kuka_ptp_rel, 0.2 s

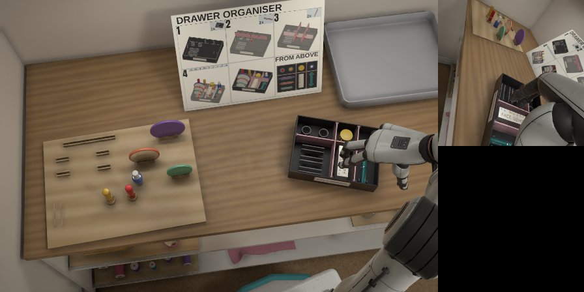R joints 63 15 116 18 78 -149, 359 -314 115, 0 -1 -100, 75 67 -1, 136, tips 21 -14 176, 34 148 177, 9 145 178, -14 57 94, -30 55 85. Torso joints 490. Base. Camera 55 246 1391, 38 -15 -91, -39 -92 -1

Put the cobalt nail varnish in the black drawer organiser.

PTP_REL {A1 -2.57, A2 -2.31, A3 2.20, A4 0.90, A5 -1.16, A6 1.69}
GRIP(116.2)
SET_thumb({thumb_x 0.0, thumb_y 6.4, thumb_z 0.1})
SET_index({index_x 0.0, index_y -9.0, index_z 0.1})
SET_middle({middle_x 0.1, middle_y -5.6, middle_z 0.0})
